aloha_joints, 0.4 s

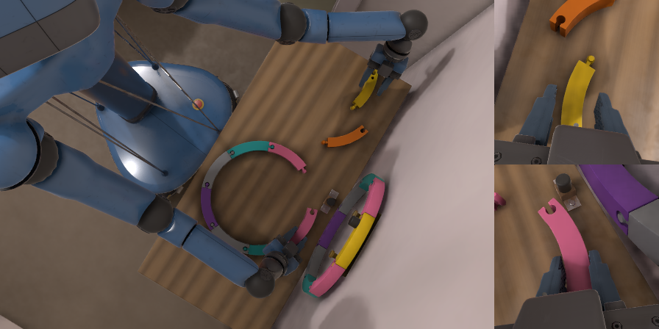R joints -4 33 60 41 -83 -77, 654 -28 54, 12 66 -74, 98 -17 0, 30. L joints 38 40 53 33 -108 -111, 561 448 63, 11 -57 -81, -98 -19 0, 47. Torso joints 657. Base. Camera 461 -7 1462, -3 4 -100, 79 61 0
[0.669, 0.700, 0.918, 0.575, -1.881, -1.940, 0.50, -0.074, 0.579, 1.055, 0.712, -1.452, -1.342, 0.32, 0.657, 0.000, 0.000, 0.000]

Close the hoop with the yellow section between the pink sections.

[0.669, 0.699, 0.914, 0.574, -1.878, -1.943, 0.50, -0.076, 0.574, 1.046, 0.718, -1.436, -1.346, 0.00, 0.656, 0.000, 0.000, 0.000]
